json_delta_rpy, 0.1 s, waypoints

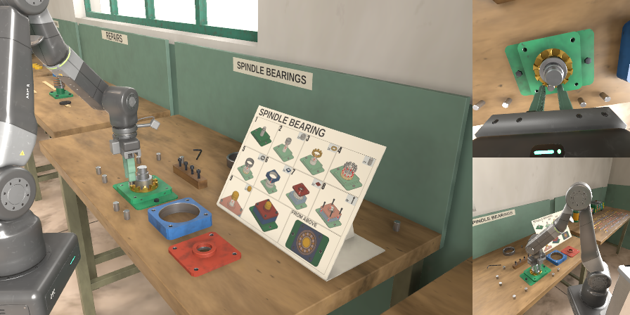R 275 308 61, 1 -1 -100, 49 -87 1, 23. Base. Camera 587 -873 576, 0 93 -37, 100 -1 -2

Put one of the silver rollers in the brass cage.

{"arm": {"position": {"x": -7.4, "y": -37.4, "z": 13.3}, "rotation": {"roll": 0.4, "pitch": 0.2, "yaw": 0.6}, "grip": 0.28}}
